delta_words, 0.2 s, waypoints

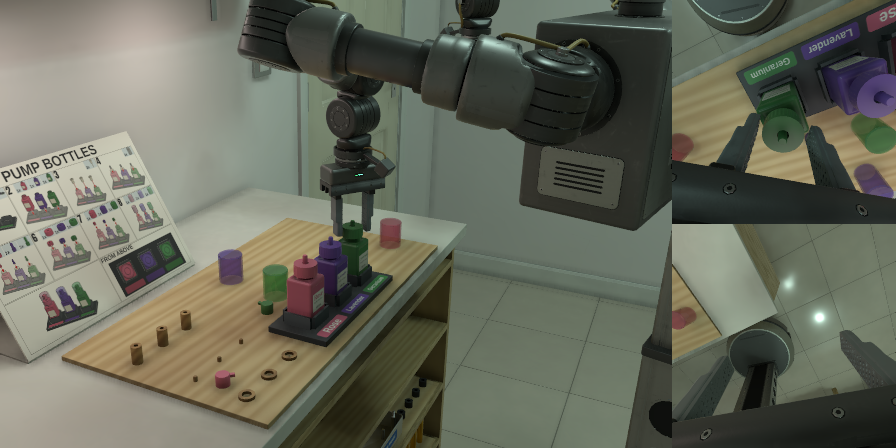R 309 297 1595, 0 100 0, 64 0 77, 110. L 32 467 1208, 0 100 0, -89 0 -46, 49. Base. Camera 595, 0 36 93, 100 0 0

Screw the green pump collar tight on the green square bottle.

R right 0 L right 0 ccw 5 close 21 B500500500
